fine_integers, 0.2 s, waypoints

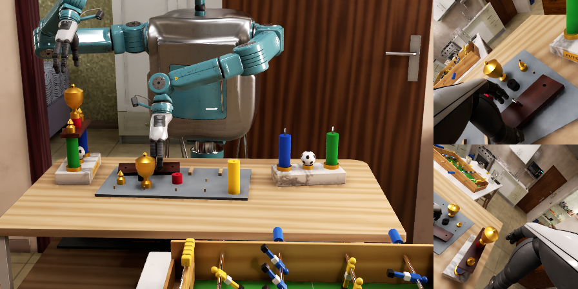R 462 -329 317, 0 0 -100, 100 0 0, 96, tips 15 -12 123, 21 106 124, 4 106 125. L 517 -43 50, -17 -4 -98, -96 -23 18, 69, tips 15 -5 124, 24 -89 125, 6 -89 126. Base. Camera 2275 473 617, -94 -18 -27, -19 98 -1
46216,-32866,31660,22206,22220,-6,9600,1503,-1200,12308,2122,10562,12426,404,10631,12533,51651,-4286,4983,23527,-18547,-1614,6923,1523,-475,12433,2375,-8893,12533,610,-8903,12555,0,0,0

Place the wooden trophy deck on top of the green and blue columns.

46212,-32869,31670,22205,22221,-3,9600,1500,-1198,12309,2123,10560,12426,403,10630,12534,51672,-4289,3289,23541,-18540,-1558,6965,1532,-528,12427,2366,-8841,12529,605,-8855,12556,0,0,0
